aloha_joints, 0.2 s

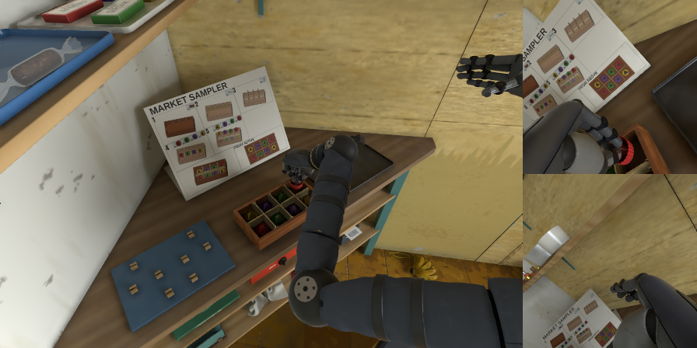R joints 78 24 -51 144 25 -104 146, 440 4 418, 52 84 -19, 85 -53 0, 96, tips 15 -12 123, 21 106 124, 4 106 125, -13 107 122, -28 104 102. L joints 52 43 -49 101 27 -84 51, 625 276 88, 8 12 -99, -97 -22 -11, 0, tips 15 -39 124, 23 -52 125, 6 -50 126, -10 -41 61, -21 -40 55. Torso joints 659. Camera 125 591 693, 65 -26 -71, -41 -91 -3
[0.906, 0.755, -0.859, 1.756, 0.471, -1.472, 0.898, 0.00, 0.015, -0.039, 0.124, 0.023, -0.052, 0.125, 0.006, -0.050, 0.126, -0.010, -0.041, 0.061, -0.021, -0.040, 0.055, 1.360, 0.422, -0.892, 2.509, 0.435, -1.807, 2.551, 1.00, 0.015, -0.012, 0.123, 0.021, 0.106, 0.124, 0.004, 0.106, 0.125, -0.013, 0.107, 0.122, -0.028, 0.104, 0.102, 0.659]

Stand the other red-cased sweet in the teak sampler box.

[0.880, 0.773, -0.853, 1.740, 0.508, -1.399, 0.849, 0.00, 0.015, -0.043, 0.123, 0.023, -0.050, 0.125, 0.006, -0.049, 0.125, -0.010, -0.041, 0.060, -0.021, -0.040, 0.056, 1.361, 0.421, -0.893, 2.509, 0.434, -1.808, 2.551, 1.00, 0.015, -0.012, 0.123, 0.021, 0.106, 0.124, 0.004, 0.106, 0.125, -0.013, 0.107, 0.122, -0.028, 0.104, 0.102, 0.659]
